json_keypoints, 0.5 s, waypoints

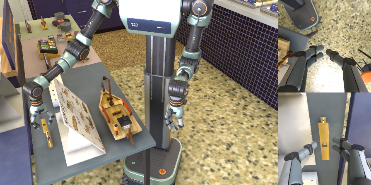R 520 -473 118, 1 -2 -100, 72 -70 2, 40, tips 0 -29 145, 12 28 146, -12 28 146. L 381 215 194, 0 -1 -100, 45 89 0, 5, tips 0 12 146, 12 -10 146, -12 -11 146. Base. Camera 1219 369 1024, -75 -30 -59, -35 94 -2
{"right": {"points": [518.1, -471.1, 238.1, 498.2, -452.0, 117.5, 541.2, -494.0, 118.7], "thumb": [0.0, -28.9, 145.0], "index": [11.5, 28.4, 146.2], "middle": [-11.5, 28.4, 146.1]}, "left": {"points": [381.2, 215.4, 314.0, 387.1, 226.2, 193.9, 375.7, 203.5, 194.0], "thumb": [0.0, 12.0, 145.8], "index": [11.5, -10.3, 146.4], "middle": [-11.5, -10.6, 146.3]}, "base": [0.0, 0.0, 0.000]}

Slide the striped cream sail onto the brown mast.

{"right": {"points": [517.9, -471.0, 235.6, 504.8, -458.5, 115.2, 534.5, -487.5, 116.1], "thumb": [0.0, -15.4, 145.5], "index": [11.5, 15.1, 146.3], "middle": [-11.5, 15.4, 146.2]}, "left": {"points": [380.8, 215.2, 314.1, 386.7, 225.9, 194.0, 375.3, 203.3, 194.1], "thumb": [0.0, 12.1, 145.5], "index": [11.5, -10.5, 146.4], "middle": [-11.5, -10.0, 146.4]}, "base": [-0.2, 0.0, 0.000]}
